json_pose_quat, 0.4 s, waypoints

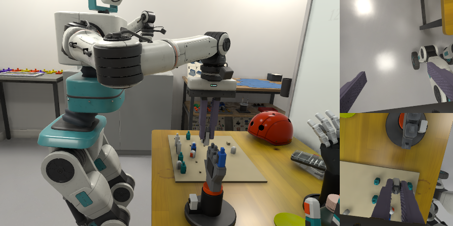R 423 -313 167, 0 1 -100, -100 -2 0, 17. L 220 380 275, 0 0 -100, 0 -100 0, 128. Base. Camera 265 -973 432, 7 95 -29, 100 -5 5
{"right": {"position": [0.423, -0.313, 0.167], "rotation": [0.003, -0.715, 0.699, 0.001], "gripper": 0.017}, "left": {"position": [0.220, 0.380, 0.275], "rotation": [0.000, 1.000, 0.000, 0.000], "gripper": 0.128}, "base": [0.000, 0.000, 0.000]}

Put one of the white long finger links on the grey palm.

{"right": {"position": [0.419, -0.432, 0.251], "rotation": [0.000, -0.715, 0.700, 0.003], "gripper": 0.000}}
